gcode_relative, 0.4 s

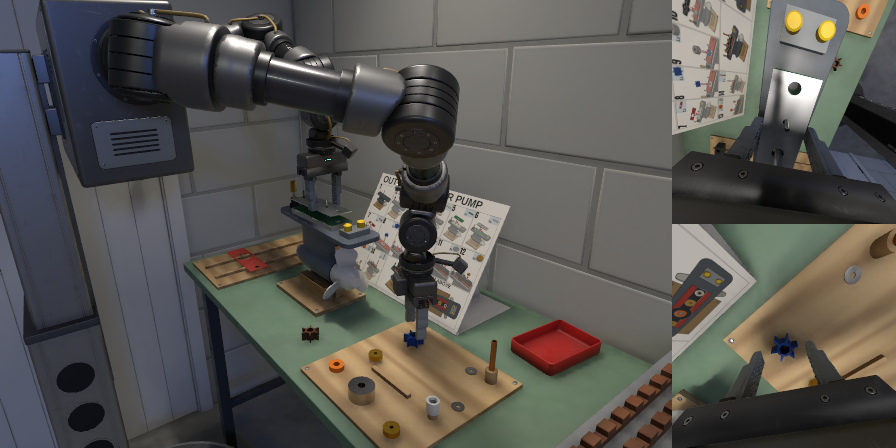R 488 -354 45, 0 0 -100, -41 -91 0, 58. L 450 -71 247, 0 0 -100, -100 -3 0, 58. Base. Camera -77 -959 560, 50 80 -34, 84 -54 -3

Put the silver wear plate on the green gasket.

T2 G91 G1 X-0.1 Y0.0 Z-9.6 A0.0 B0.0 C0.0 S48.2
